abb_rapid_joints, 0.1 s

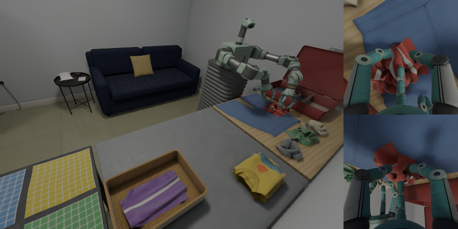R joints 88 16 -102 117 -155 92 160, 488 24 884, 47 18 -87, -21 97 8, 41, tips 0 -29 147, 25 14 147, -25 14 146. L joints 91 18 -100 78 -115 76 -49, 621 39 887, 23 -19 -96, 0 -98 19, 42, tips 0 28 146, 25 -15 146, -25 -14 147. Torso joints 336. Base. Camera 970 -1331 1492, -65 45 -61, 51 86 8
T_ROB_R: MoveAbsJ [88.0,16.3,-101.6,117.2,-155.5,92.1,159.7], vmax, fine, tool0;
T_ROB_R: g_MoveTo 41.4;
T_ROB_R: Set_thumb [0.0,-28.6,146.7];
T_ROB_R: Set_index [25.1,14.4,146.6];
T_ROB_R: Set_middle [-24.7,14.2,146.3];
T_ROB_L: MoveAbsJ [91.0,18.3,-100.5,78.0,-114.9,75.7,-48.8], vmax, fine, tool0;
T_ROB_L: g_MoveTo 41.5;
T_ROB_L: Set_thumb [0.0,28.5,146.2];
T_ROB_L: Set_index [25.3,-14.6,146.4];
T_ROB_L: Set_middle [-24.8,-14.1,146.7];
Set_torso [336.2];
Set_base [0.0,0.0,0.0];

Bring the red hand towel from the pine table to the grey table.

T_ROB_R: MoveAbsJ [87.7,16.2,-101.7,116.8,-155.7,91.8,159.6], vmax, fine, tool0;
T_ROB_R: g_MoveTo 41.5;
T_ROB_R: Set_thumb [0.0,-28.4,146.8];
T_ROB_R: Set_index [24.8,14.2,146.7];
T_ROB_R: Set_middle [-25.0,14.5,146.4];
T_ROB_L: MoveAbsJ [90.7,18.1,-100.5,77.8,-115.1,75.5,-48.6], vmax, fine, tool0;
T_ROB_L: Set_thumb [0.0,28.6,146.2];
T_ROB_L: Set_index [25.2,-14.0,146.6];
T_ROB_L: Set_middle [-24.8,-14.1,146.4];
